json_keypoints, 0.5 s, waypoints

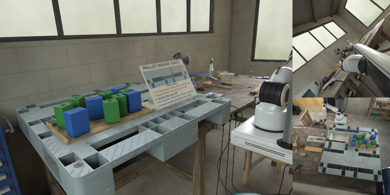R 308 -399 916, 95 30 6, 28 -92 27, 0, tips 46 110 134, 41 156 172, 7 57 91, -14 54 84, -31 53 78. Base. Camera -223 1093 1396, 72 -63 -28, -67 -74 -6
{"arm": {"points": [193.7, -435.2, 909.5, 305.1, -389.5, 913.7, 310.6, -407.9, 919.2], "thumb": [46.5, 110.4, 133.6], "index": [41.3, 156.1, 172.0], "middle": [7.5, 57.5, 90.6], "ring": [-13.9, 53.7, 83.6], "little": [-31.0, 52.9, 77.7]}, "base": [0.0, 0.0, 0.000]}

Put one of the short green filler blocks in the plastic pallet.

{"arm": {"points": [193.9, -435.1, 949.8, 305.2, -389.4, 954.2, 310.8, -407.8, 959.7], "thumb": [46.5, 110.3, 133.6], "index": [41.3, 156.1, 172.1], "middle": [7.5, 57.5, 90.5], "ring": [-14.1, 53.0, 83.5], "little": [-30.7, 52.9, 77.6]}, "base": [0.1, 0.0, 0.000]}
